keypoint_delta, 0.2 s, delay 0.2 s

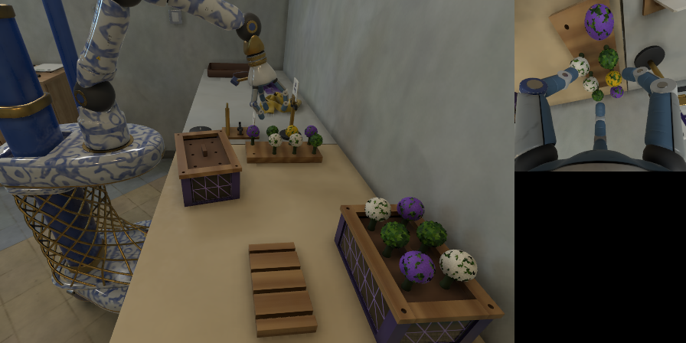R 55 306 870, 31 95 -1, 64 -20 74, 73, tips 0 -45 147, 38 22 147, -38 22 147. Base. Camera 1269, 2 54 84, 100 -4 0

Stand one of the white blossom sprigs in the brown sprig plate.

R500509500t500499500i500500500m500500500
